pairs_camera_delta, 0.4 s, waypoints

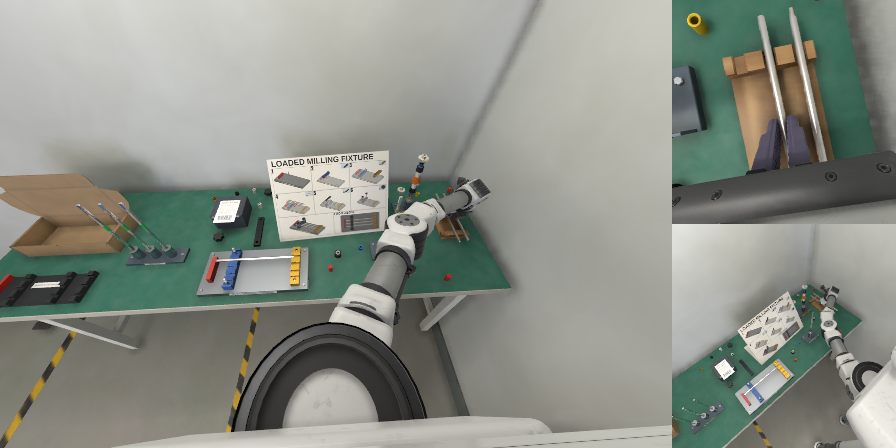R 450 -39 912, 8 27 96, 99 -11 -5, 10. Base. Head -3 50. Camera 700, 0 -64 -77

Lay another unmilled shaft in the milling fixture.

position x=+0 y=-7 z=-8 grip=-9
